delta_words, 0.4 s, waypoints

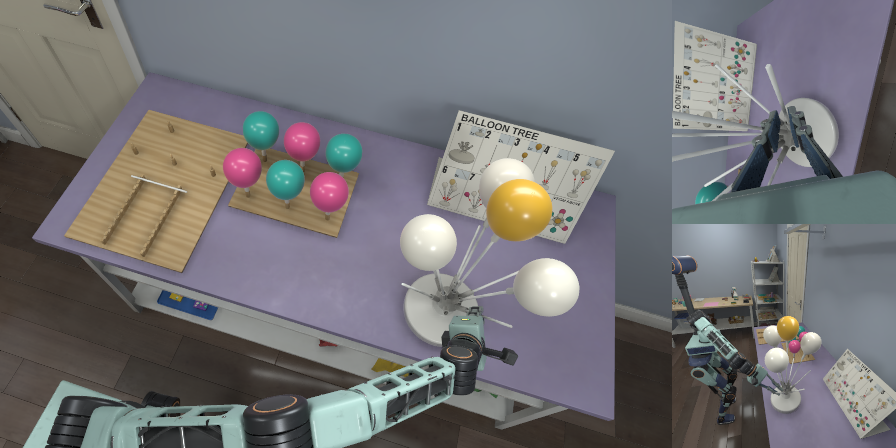R 379 1047 348, 43 69 58, 16 57 -81, 17. Base. Camera 1225, 4 87 49, 100 -5 0

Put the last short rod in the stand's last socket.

R left 56 up 5 near 12 tipnear 2 tipleft 4 B500500500
